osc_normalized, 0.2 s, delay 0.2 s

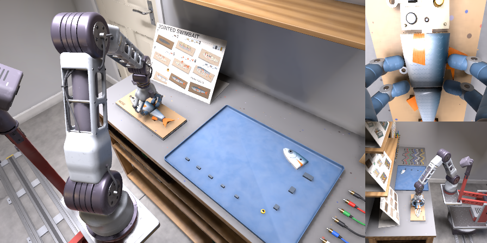R 724 291 32, 0 4 -100, 100 -1 0, 54, tips 18 -35 135, 18 35 136, -18 31 131, -18 -31 131. Base. Camera 290 -466 806, 44 54 -72, 70 -71 -9

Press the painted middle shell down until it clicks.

[-0.075, 0.030, 0.023, -0.018, 0.005, -0.001, 0.14, 0.000, 0.004, -0.006, 0.000, -0.002, -0.015, 0.000, 0.007, 0.009, 0.000, -0.008, 0.009, 0.000, 0.000, 0.000]
